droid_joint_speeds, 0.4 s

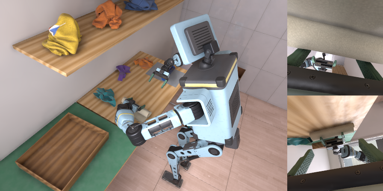R joints 87 57 -81 114 -64 35 -58, 439 -95 127, 4 86 -50, -100 5 0, 108. L joints 82 48 -84 89 144 -46 83, 478 109 54, -6 -92 -38, 100 -6 0, 109. Torso joints 397. Base. Camera -8 1037 1149, 31 -65 -69, -85 -52 10

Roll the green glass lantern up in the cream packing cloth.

[-0.01, 0.00, 0.00, -0.01, 0.00, 0.00, -0.01, 0.01, -0.11, 0.09, 0.20, -0.02, -0.08, -0.16, 0.03, 0.01, 0.002, 0.000, 0.000, 0.000]
